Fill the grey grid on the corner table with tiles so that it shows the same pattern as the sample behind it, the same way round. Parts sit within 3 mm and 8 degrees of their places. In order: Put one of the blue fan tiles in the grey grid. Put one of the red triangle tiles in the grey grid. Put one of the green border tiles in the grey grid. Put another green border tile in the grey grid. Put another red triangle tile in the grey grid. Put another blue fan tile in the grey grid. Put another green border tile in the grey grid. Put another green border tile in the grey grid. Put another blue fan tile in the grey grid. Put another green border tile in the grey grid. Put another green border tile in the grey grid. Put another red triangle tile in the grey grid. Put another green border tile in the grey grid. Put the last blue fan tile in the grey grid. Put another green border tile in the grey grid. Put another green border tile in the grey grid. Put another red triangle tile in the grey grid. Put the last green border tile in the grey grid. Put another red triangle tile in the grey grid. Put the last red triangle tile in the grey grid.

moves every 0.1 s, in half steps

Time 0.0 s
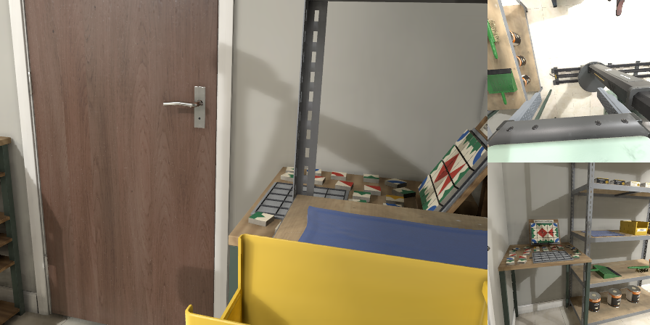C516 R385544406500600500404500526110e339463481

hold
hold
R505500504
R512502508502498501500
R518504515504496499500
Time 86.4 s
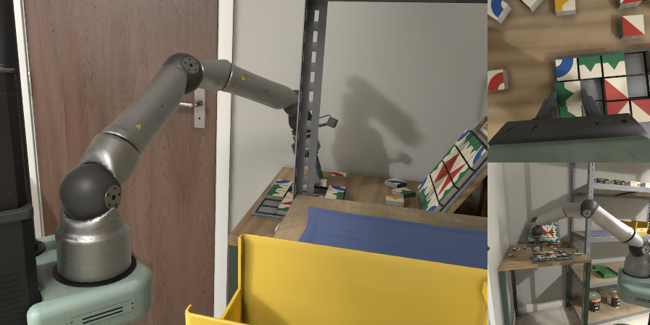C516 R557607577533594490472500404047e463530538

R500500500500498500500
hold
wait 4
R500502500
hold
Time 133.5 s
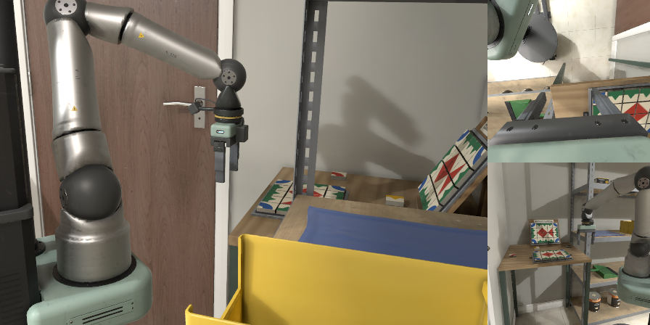C516 R492587515500600500528499596090e407499509

hold
hold
hold
hold
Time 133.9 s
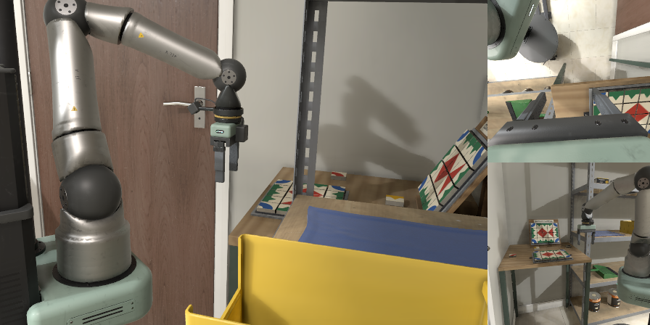C516 R492587515500600500528500596090e407499509

hold
hold
hold
hold
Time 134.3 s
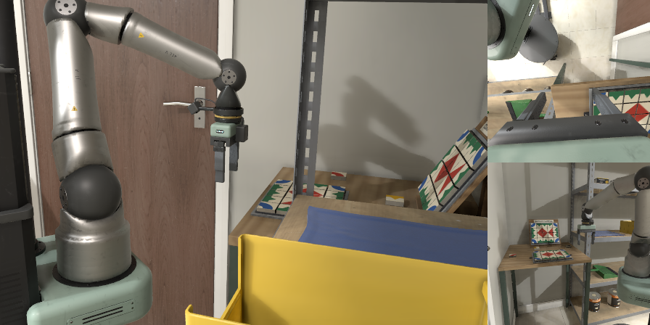C516 R492587515500600500528500596090e407499509

done
